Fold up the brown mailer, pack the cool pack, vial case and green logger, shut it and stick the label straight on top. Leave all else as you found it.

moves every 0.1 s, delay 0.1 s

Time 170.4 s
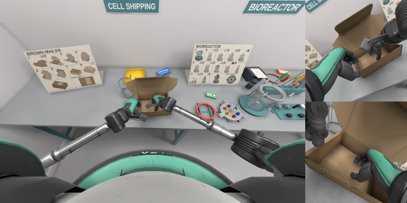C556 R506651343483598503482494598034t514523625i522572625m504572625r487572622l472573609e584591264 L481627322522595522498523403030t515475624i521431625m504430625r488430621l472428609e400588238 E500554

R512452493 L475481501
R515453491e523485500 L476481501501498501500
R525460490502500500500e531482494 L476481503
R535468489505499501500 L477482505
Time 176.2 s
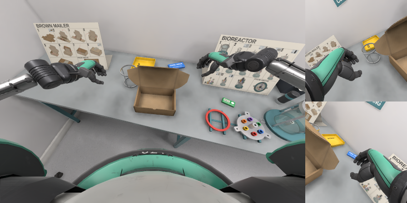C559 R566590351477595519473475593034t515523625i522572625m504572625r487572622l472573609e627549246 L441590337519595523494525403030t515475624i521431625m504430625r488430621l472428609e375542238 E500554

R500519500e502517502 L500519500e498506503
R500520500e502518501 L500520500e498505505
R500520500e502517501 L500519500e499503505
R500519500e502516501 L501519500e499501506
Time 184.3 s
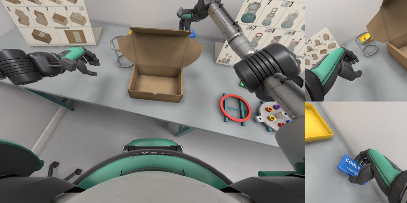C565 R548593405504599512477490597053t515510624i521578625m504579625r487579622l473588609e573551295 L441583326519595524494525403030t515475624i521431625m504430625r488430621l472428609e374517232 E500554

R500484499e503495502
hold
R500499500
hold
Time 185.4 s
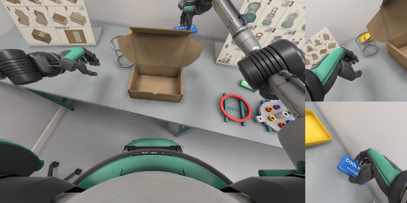C565 R548587405504599512477490597053t515510624i521578625m504579625r487579622l473588609e574549295 L441583326519595524494525403030t515475624i521431625m504430625r488430621l472428609e374517232 E500554

hold
Rt499519498r501497499
R505498489498500500500
R514496469494500500500
R522496455491500500500
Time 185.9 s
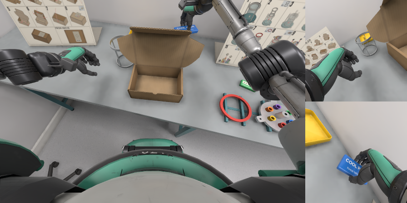C565 R550587401504599509477492597053t514510624i521578625m504579625r488578621l473588609e581552292 L441583326519595524494525403030t515475624i521431625m504430625r488430621l472428609e375517232 E500554

R525495450490499501500
R524495450490499501500
R524496450490500500500
R524496450489500500500e535500475
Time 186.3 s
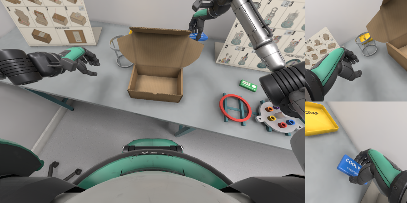C565 R558585383504600498476503597053t514510624i521578625m504579625r488578621l473589609e593556284 L441583326519595524494525403030t515475624i521431625m504430625r488430621l472428609e374517232 E500554

R524496450489500500500
R522496450490500500500
R520495450490500500500
R510494448492503500500
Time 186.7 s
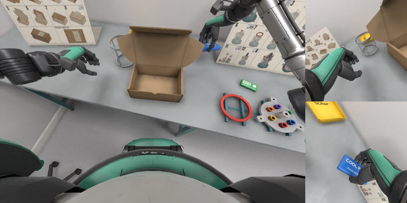C565 R568584361504599485477516596053t514510624i521578625m504579625r488578621l473589609e608556272 L441583326519595524494525403030t515475624i521431625m504430625r488430621l472428609e374516232 E500554

R495492447496508499500
R485491447499511498500
R482491447500511498500t501519498r500498500
R482492447499511499500
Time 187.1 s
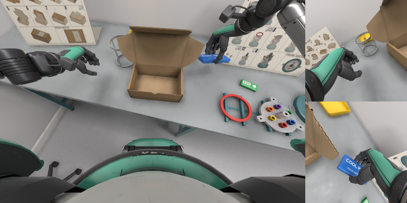C565 R568581339503598479486521597053t514510624i521578625m504579625r488578621l473589609e617554260 L441583326519595524494525403030t515475624i521431625m504430625r488430621l472428609e374517232 E500554

R482492447499511499500e513486481
R478493452500510499500e507491489
R472494462502508499500
R462498477504506498500
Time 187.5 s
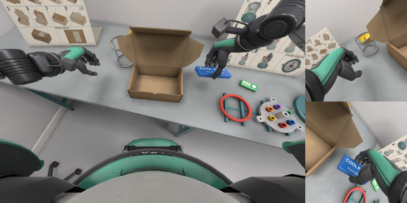C565 R559578318502598480502520598053t514510624i521578625m504579625r488579621l473589609e623550252 L441583326519595524494525403030t515475624i521431625m504430625r488430621l472428609e374517232 E500554

R452501494507503498500
R445502503508500498500
R443502505508500498500e458518546
R444503505509500499500e459506543
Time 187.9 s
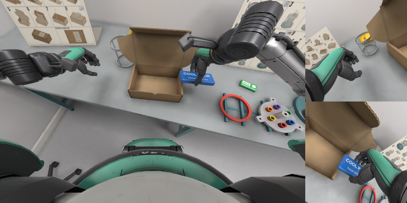C565 R540578313504599489508510599053t514510624i521578625m504579625r488579621l473589609e611560265 L441583326519595524494525403030t515475624i521431625m504430625r488430621l472428609e374517232 E500554

R445503505509500499500e456505537
R445503505509500498500e451507532
R445503505509499498500e449504528
R457503504507499499500e462501519
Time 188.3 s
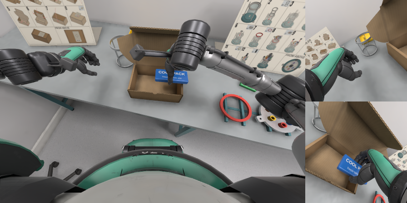C565 R516580316506600503508497600053t514510624i521578625m504579625r488579621l473589609e591563282 L441583326519595524494525403030t515475624i521431625m504430625r488430621l472428609e374517232 E500554

R480501502504500500500e483499509
hold
hold
hold
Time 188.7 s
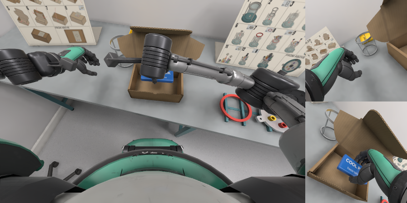C565 R505580317508599510508490599053t514510624i521578625m504579625r488578621l473589609e581562287 L441583326519595524494525403030t515475624i521431625m504430625r488430621l472428609e375517232 E500554

hold
R500518500
R500537500
R501545500
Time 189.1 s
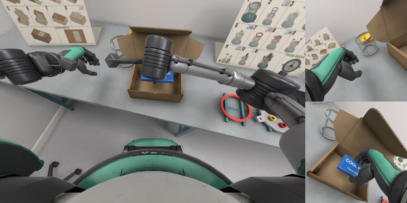C565 R505583318507599510508490599053t514510624i521578625m504579625r488578621l473589609e582563286 L441583326519595524494525403030t515475624i521431625m504430625r488430621l472428609e375517232 E500554

R500542500
R500532499e505507492
R500519499
R500508500
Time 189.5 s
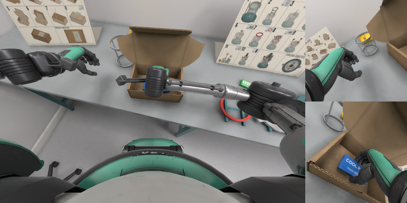C565 R505601318507599509507490599053t514510624i521578625m504579625r488578621l473589609e585569281 L441583326519595524494525403030t515475624i521431625m504430625r488430621l472428609e374517232 E500554

hold
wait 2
Rt501510500i500495500m500497500r500499500
Rt501500500i500499500m500499500r500499500l500501500
Rt500499500i500501500m500501500r500501500
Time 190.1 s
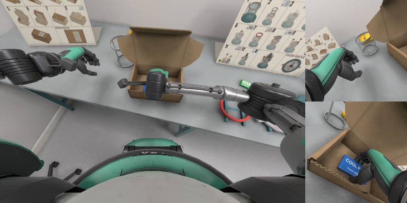C565 R505603318507599510508490599054t514510624i521578625m504579625r488579621l473589609e585569281 L441583326519595524494525403030t515475624i521431625m504430625r488430621l472428609e374517232 E500554

Rt500499500i500502500m500502500r500502500l500502499
Rt499499500i500503500m500503500r500503500l500502499
Rt499498500i500503500m500503500r500504500l500503499
Rt500493500i500510500m500510500r500510500l500508497
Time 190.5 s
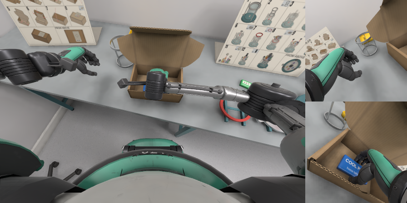C565 R505603318507599510507490599058t515508625i521581626m504581626r488580621l473590609e585569281 L441583326519595524494525403030t515475624i521431625m504430625r488430621l472428609e374517232 E500554

Rt500493500i500511500m500511500r500511500l500507497
Rt501495500r500509500
Rt501499500l500501500
Rl499500500
